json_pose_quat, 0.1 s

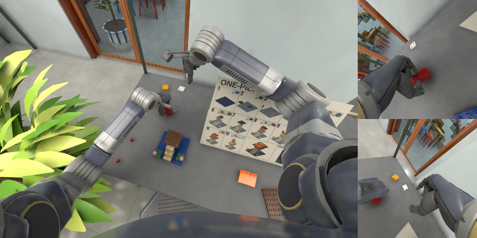R 562 -99 202, 0 -1 -100, 100 8 0, 32, tips 15 14 124, 15 80 126, 7 43 74, -10 41 66, -21 39 60. L 530 8 21, 0 0 -100, -88 47 0, 14, tips 17 -26 106, 17 -66 108, 6 -44 74, -10 -40 66, -21 -38 59. Base. Camera 101 -8 643, 51 -6 -86, -12 -99 0
{"right": {"position": [0.562, -0.099, 0.202], "rotation": [0.003, 0.678, 0.735, -0.001], "gripper": 0.032, "thumb": [0.015, 0.014, 0.124], "index": [0.015, 0.080, 0.126], "middle": [0.007, 0.043, 0.074], "ring": [-0.010, 0.041, 0.066], "little": [-0.021, 0.039, 0.060]}, "left": {"position": [0.530, 0.008, 0.021], "rotation": [0.002, -0.515, 0.857, 0.001], "gripper": 0.014, "thumb": [0.017, -0.026, 0.106], "index": [0.017, -0.066, 0.108], "middle": [0.006, -0.044, 0.074], "ring": [-0.010, -0.040, 0.066], "little": [-0.021, -0.038, 0.059]}, "base": [0.000, 0.000, 0.000]}

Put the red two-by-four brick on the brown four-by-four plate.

{"right": {"gripper": 0.033, "index": [0.015, 0.079, 0.126], "little": [-0.021, 0.039, 0.059]}, "left": {"position": [0.530, 0.007, 0.016], "gripper": 0.012, "thumb": [0.017, -0.027, 0.106], "index": [0.018, -0.063, 0.107], "middle": [0.006, -0.044, 0.073], "ring": [-0.010, -0.040, 0.065], "little": [-0.021, -0.039, 0.059]}}
